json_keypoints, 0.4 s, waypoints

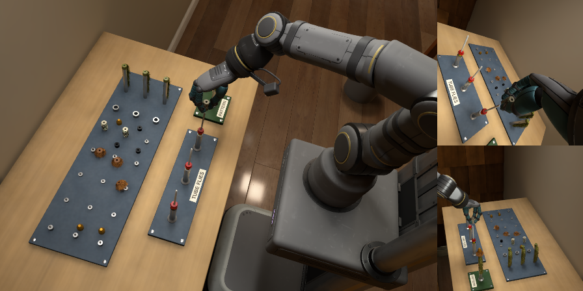R 398 -18 180, 0 0 -100, 91 42 0, 4, tips 12 31 105, 21 47 105, 5 47 106. Base. Camera 345 479 802, 0 -55 -84, -95 -25 16
{"arm": {"points": [397.9, -17.4, 300.4, 387.8, -22.5, 180.4, 409.1, -12.6, 180.4], "thumb": [12.3, 31.1, 105.1], "index": [20.6, 46.9, 105.5], "middle": [4.8, 47.5, 105.6]}, "base": [0.0, 0.0, 0.000]}

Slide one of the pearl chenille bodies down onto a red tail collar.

{"arm": {"points": [397.1, -17.0, 287.7, 388.0, -22.0, 167.8, 406.1, -13.5, 167.7], "thumb": [13.2, 40.0, 101.6], "index": [19.5, 42.4, 103.8], "middle": [4.7, 43.7, 104.0]}, "base": [0.1, -0.1, -0.001]}
